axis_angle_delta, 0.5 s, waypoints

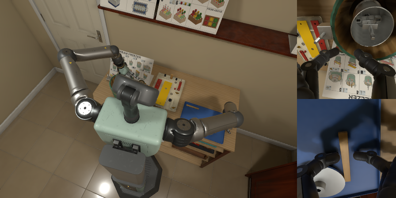R 456 -623 8, -3 -7 -100, -28 -96 7, 22, tips 0 -21 128, 23 100 131, 0 19 131, -23 101 130. L 558 218 271, 10 -19 -98, 26 95 -16, 27, tips 0 23 145, 23 -103 129, 0 -21 146, -23 -99 132. Base. Camera -242 -132 1327, 52 10 -85, 24 -97 3

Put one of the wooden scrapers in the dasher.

right position: 0.0 0.0 -0.2; gripper: 2.2; thumb: 0.0 0.0 0.0; index: 0.0 0.3 -0.3; middle: 0.0 0.0 0.0; ring: 0.0 0.2 -0.1
left position: 0.0 0.0 0.0; thumb: 0.0 0.0 0.0; index: 0.0 0.0 0.0; middle: 0.0 0.0 0.0; ring: 0.0 -0.4 -0.4
base: 0.0 0.0 0.0
